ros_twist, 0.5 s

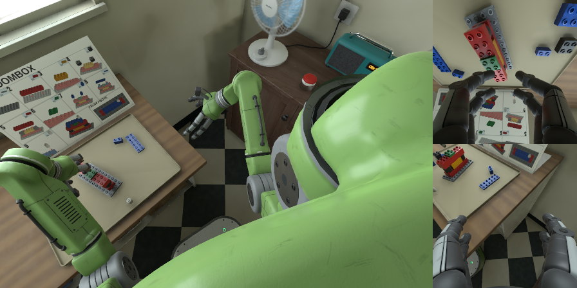R 500 -193 912, 41 58 -71, 81 -58 0, 126, tips 18 -74 146, 18 74 147, -18 74 147, -18 -74 147. L 519 237 913, 40 6 -91, -17 98 -1, 34, tips 18 25 146, 18 -25 146, -18 -25 146, -18 25 146. Base. Camera 86 -35 1534, 39 -25 -89, -54 -84 0

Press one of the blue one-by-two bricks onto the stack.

right_twist: {linear: {x: 0.000, y: 0.000, z: 0.000}, angular: {x: 0.00, y: 0.00, z: 0.00}}
right_gripper: {position: 0.126}
right_thumb: {thumb_x: 0.000, thumb_y: 0.000, thumb_z: 0.000}
right_index: {index_x: 0.000, index_y: 0.000, index_z: 0.000}
right_middle: {middle_x: 0.000, middle_y: 0.000, middle_z: 0.000}
right_ring: {ring_x: 0.000, ring_y: 0.000, ring_z: 0.000}
left_twist: {linear: {x: -0.012, y: 0.053, z: -0.018}, angular: {x: 0.02, y: -0.01, z: -0.95}}
left_gripper: {position: 0.034}
left_thumb: {thumb_x: 0.000, thumb_y: 0.000, thumb_z: 0.000}
left_index: {index_x: 0.000, index_y: 0.000, index_z: 0.000}
left_middle: {middle_x: 0.000, middle_y: 0.000, middle_z: 0.000}
left_ring: {ring_x: 0.000, ring_y: 0.000, ring_z: 0.000}
cmd_vel: {linear: {x: 0.000, y: 0.000}, angular: {z: 0.000}}
